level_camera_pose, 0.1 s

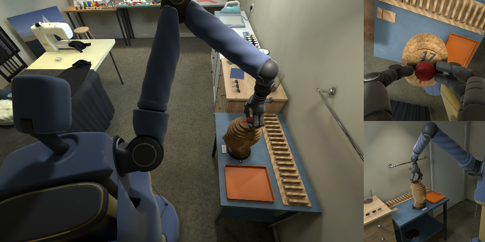R 346 751 604, 0 100 -1, 13 -1 -99, 46, tips 0 -35 159, 15 34 160, -15 34 160. Base. Camera 1060, -4 77 64, 100 5 0
R586688401500600499513499401046t500500500i500500500m500500500 B500500500

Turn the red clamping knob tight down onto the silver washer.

R586688401500600500555500416046
